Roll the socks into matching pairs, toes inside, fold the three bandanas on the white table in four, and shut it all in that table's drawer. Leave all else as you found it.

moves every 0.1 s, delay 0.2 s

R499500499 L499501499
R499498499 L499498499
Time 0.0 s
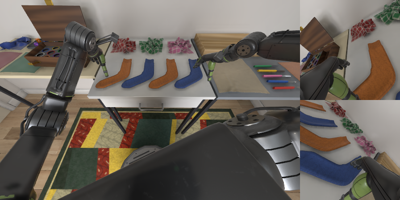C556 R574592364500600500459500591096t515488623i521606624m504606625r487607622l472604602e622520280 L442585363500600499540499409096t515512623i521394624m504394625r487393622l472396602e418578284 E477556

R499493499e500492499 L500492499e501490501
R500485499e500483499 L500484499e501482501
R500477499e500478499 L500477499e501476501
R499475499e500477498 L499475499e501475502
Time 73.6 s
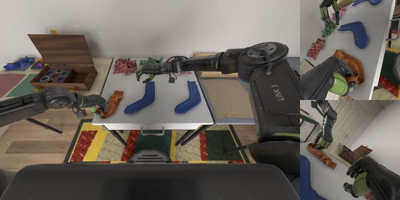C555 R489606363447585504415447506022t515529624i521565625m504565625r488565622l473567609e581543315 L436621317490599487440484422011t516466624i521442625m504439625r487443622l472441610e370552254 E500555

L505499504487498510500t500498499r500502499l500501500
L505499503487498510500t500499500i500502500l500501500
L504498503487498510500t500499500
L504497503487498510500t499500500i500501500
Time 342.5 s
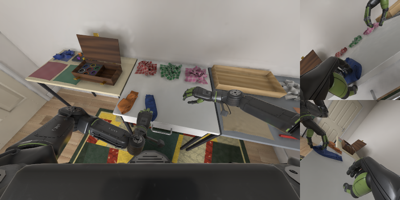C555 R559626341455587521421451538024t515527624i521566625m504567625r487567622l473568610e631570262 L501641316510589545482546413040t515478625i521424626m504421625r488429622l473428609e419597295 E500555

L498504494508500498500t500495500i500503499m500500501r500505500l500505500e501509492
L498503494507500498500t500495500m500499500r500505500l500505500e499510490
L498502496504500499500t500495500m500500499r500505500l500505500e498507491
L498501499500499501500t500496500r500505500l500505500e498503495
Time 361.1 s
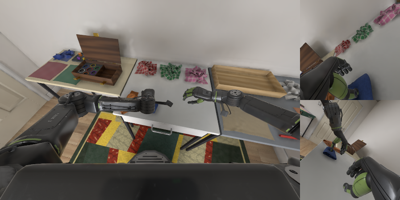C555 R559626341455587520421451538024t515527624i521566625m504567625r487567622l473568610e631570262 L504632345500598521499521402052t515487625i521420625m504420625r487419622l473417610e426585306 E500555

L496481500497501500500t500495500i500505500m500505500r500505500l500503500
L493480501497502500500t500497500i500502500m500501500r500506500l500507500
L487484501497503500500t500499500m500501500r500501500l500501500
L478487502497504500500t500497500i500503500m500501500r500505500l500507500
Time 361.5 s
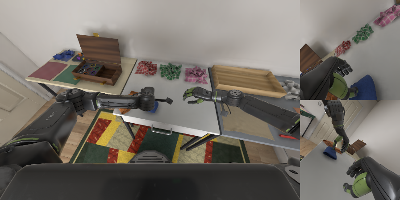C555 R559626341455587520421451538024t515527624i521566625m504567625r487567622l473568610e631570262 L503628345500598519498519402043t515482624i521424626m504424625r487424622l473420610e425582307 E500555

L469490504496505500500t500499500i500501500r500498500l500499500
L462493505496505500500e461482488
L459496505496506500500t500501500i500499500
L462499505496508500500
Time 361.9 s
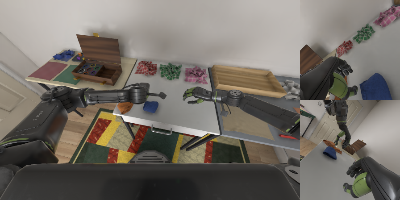C555 R559626341455587520421451538024t515527624i521566625m504567625r487567622l473568610e630570262 L494622346501599513492513401038t515480624i521427625m504426625r487428622l473426610e415577305 E500555

L466501505496509501500
L470501504496509501500
L474502503497507500500
L477503503498506500500
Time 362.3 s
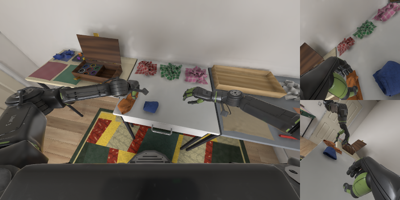C555 R559626341456587520421451538024t515527624i521566625m504567625r487567622l473568610e631570262 L479621349501600507481507402040t515481624i521426626m504426625r487425622l473423610e399571297 E500555

L482504502498505500500
L490502501
hold
hold
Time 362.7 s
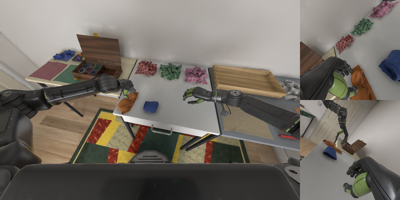C555 R559626341456587520421451538024t515527624i521566625m504567625r487567622l473568610e631570262 L469622350501600503471503404040t515481624i521426626m504426625r487425622l473423610e392568291 E500555

hold
R491498499500500498500
R483497499499501497500
R478496498498501496500
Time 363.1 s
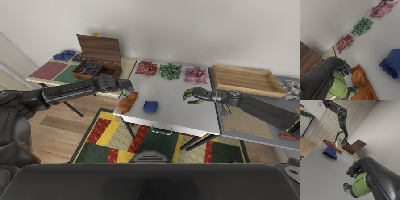C555 R559626341456587520421451538024t515527624i521566625m504567625r487567622l473568610e631570262 L468622350501600503471503404040t515481624i521426626m504426625r487425622l473423610e391568291 E500555

R476497498497501495500
R474496498497501495500
R471496498498502495500
R468497498498502494500
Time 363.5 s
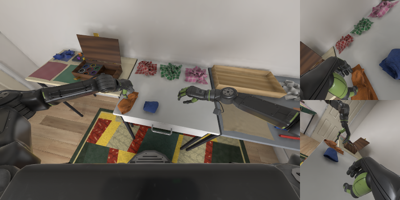C555 R550624341462591518419458541024t515527624i521566625m504567625r487567622l473568610e630568265 L468622350501600503471503404040t515481624i521426626m504426625r487425622l473423610e391568291 E500555

R465498497497502493500e490481531
R464499497496502493500
R464500497496501492500
R462502496495501492500
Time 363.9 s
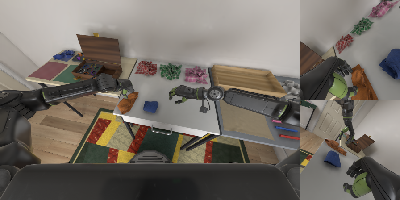C555 R536623339471594515416467544024t515527624i521566625m504567625r487567622l473568610e627563276 L468622350501600503471503404040t515481624i521426626m504426625r487425622l473423610e391568291 E500555

R460502497495502492500
R461503497496503492500
R464504497496502492500
R469505497496501493500
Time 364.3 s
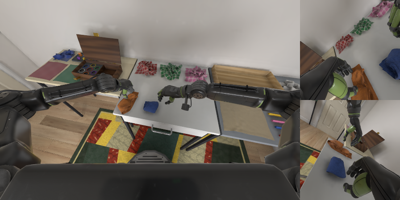C555 R520624338482598509414480547024t515527624i521566625m504567625r487567622l473568610e618562290 L469622350501600503471503404040t515481624i521426626m504426625r487425622l473423610e391568291 E500555

R474507497497501493500
R480512497498501494500
R485518497498500496500
R491521498498500498500
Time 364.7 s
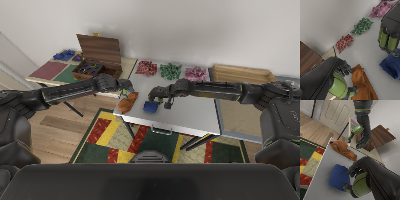C555 R508626336494600504413492549024t515527624i521566625m504567625r487567622l473568610e605565301 L469622350501600503471503404040t515481624i521426626m504426625r487425622l473423610e392568291 E500555

R496520499
R500513499500500499500
hold
R501502499
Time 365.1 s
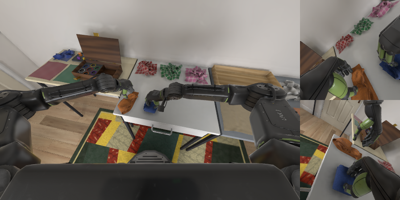C555 R504634336497600501413496550024t515527624i521566625m504567625r487567622l473568610e599570304 L469622350501600503471503404040t515481624i521426626m504426625r487425622l473423610e392568291 E500555

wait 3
R501501498
hold
R501501498
Ri501500500m499499500
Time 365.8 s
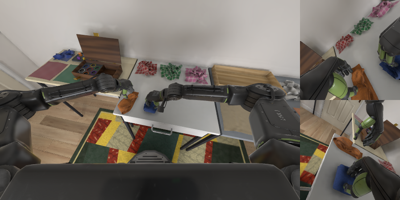C555 R505635336497600502413497550024t515527624i521566625m504567625r487567622l473568610e599570304 L469622350501600503471503404040t515481624i521426626m504426625r487425622l473423610e392568291 E500555

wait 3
R500502499
R500504500500500501500
R500505500i499500500m501501500
R500505499
